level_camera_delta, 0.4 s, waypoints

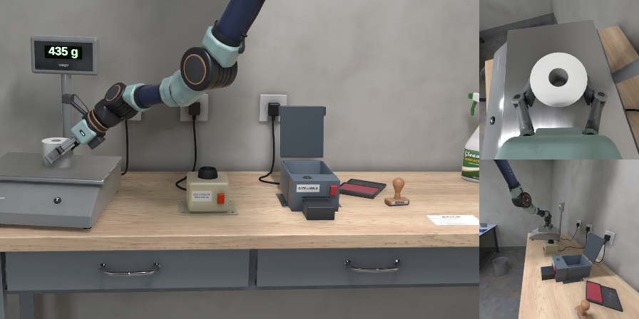R -454 478 1825, -75 65 12, 16 0 99, 75. Base. Camera 610, 1 25 97, 100 -3 0

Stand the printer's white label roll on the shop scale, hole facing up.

R508489499501500500517 B500500500
